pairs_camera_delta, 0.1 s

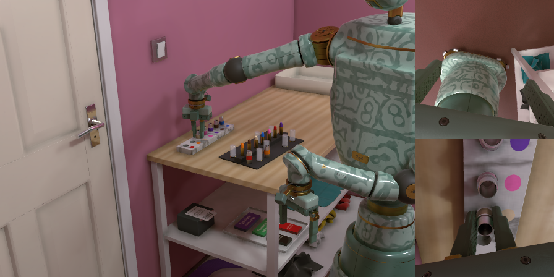R -38 -16 2058, 4 93 38, 95 7 -29, 20. L 253 254 1424, 4 92 38, -55 -30 78, 110. Base. Camera 801, -4 -92 -38

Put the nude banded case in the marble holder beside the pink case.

R: position x=+0 y=+1 z=+1 grip=-20 | base forward=+0 left=+0 turn_left=+0.0
